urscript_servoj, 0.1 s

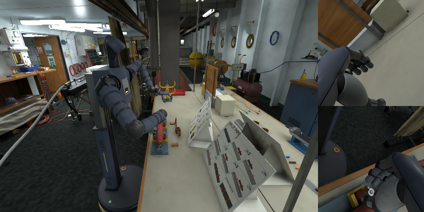R joints 52 41 -85 112 90 -65 -67, 312 -69 83, 0 0 -100, -64 77 0, 22, tips 15 28 124, 21 65 125, 4 65 125, -12 66 121, -28 68 109. L joints -19 103 -35 127 -22 -56 123, 409 470 162, 34 24 -91, -89 -22 -39, 63, tips 15 -8 124, 20 -86 125, 4 -86 125, -12 -87 121, -27 -88 110. Torso joints 789. Base. Camera 469 -1066 708, -10 92 -37, 100 9 -3
servoj([0.9090, 0.7097, -1.4758, 1.9472, 1.5758, -1.1381, -1.1775]) # right
rq_move(197) # right
set_thumb([0.015, 0.028, 0.124]) # right
set_index([0.021, 0.065, 0.125]) # right
set_middle([0.004, 0.065, 0.125]) # right
set_ring([-0.012, 0.066, 0.121]) # right
set_little([-0.028, 0.068, 0.109]) # right
servoj([-0.3375, 1.7979, -0.6066, 2.2250, -0.3782, -0.9811, 2.1476]) # left
rq_move(87) # left
set_thumb([0.015, -0.008, 0.124]) # left
set_index([0.020, -0.086, 0.125]) # left
set_middle([0.004, -0.086, 0.125]) # left
set_ring([-0.012, -0.087, 0.121]) # left
set_little([-0.027, -0.088, 0.110]) # left
set_torso([0.789])
set_base([0.000, 0.000, 0.0000])

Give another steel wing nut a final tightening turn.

servoj([0.9046, 0.7103, -1.4774, 1.9453, 1.5718, -1.1340, -1.1802]) # right
rq_move(198) # right
set_thumb([0.015, 0.029, 0.124]) # right
rq_move(85) # left
set_thumb([0.015, -0.007, 0.124]) # left
set_middle([0.004, -0.086, 0.126]) # left
set_ring([-0.012, -0.087, 0.122]) # left
set_little([-0.028, -0.091, 0.108]) # left
set_base([0.000, 0.000, -0.0003])
